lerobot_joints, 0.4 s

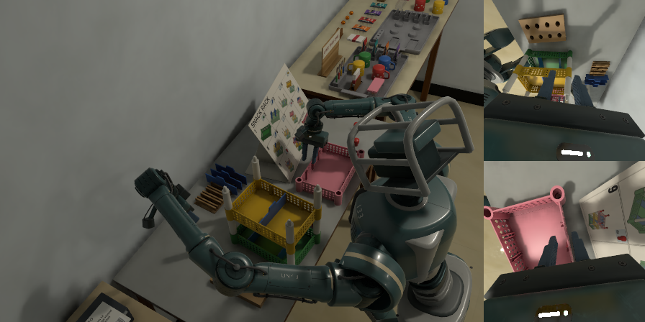R joints 69 68 -68 102 -84 86 -59, 440 -312 92, 0 26 -97, 100 2 0, 28. L joints 109 35 -86 52 -63 109 -82, 548 246 320, -12 -35 -93, 95 -32 0, 34. Torso joints 263. Base. Camera -75 789 1291, 43 -57 -70, -85 -52 -10
{"right_j1.pos": 68.9, "right_j2.pos": 67.9, "right_j3.pos": -68.4, "right_j4.pos": 101.9, "right_j5.pos": -84.5, "right_j6.pos": 85.6, "right_j7.pos": -59.1, "right_grip.pos": 26, "left_j1.pos": 108.7, "left_j2.pos": 34.8, "left_j3.pos": -86.0, "left_j4.pos": 52.2, "left_j5.pos": -63.3, "left_j6.pos": 109.4, "left_j7.pos": -82.1, "left_grip.pos": 31, "t1.pos": 263.5, "forward.pos": 0.0, "left.pos": 0.0, "turn_left.pos": 0.0}

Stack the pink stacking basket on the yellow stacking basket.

{"right_j1.pos": 68.1, "right_j2.pos": 67.6, "right_j3.pos": -68.8, "right_j4.pos": 101.4, "right_j5.pos": -85.0, "right_j6.pos": 84.7, "right_j7.pos": -59.6, "right_grip.pos": 26, "left_j1.pos": 108.7, "left_j2.pos": 34.7, "left_j3.pos": -86.1, "left_j4.pos": 52.2, "left_j5.pos": -63.3, "left_j6.pos": 109.4, "left_j7.pos": -82.1, "left_grip.pos": 31, "t1.pos": 263.5, "forward.pos": 0.1, "left.pos": 0.0, "turn_left.pos": 0.0}
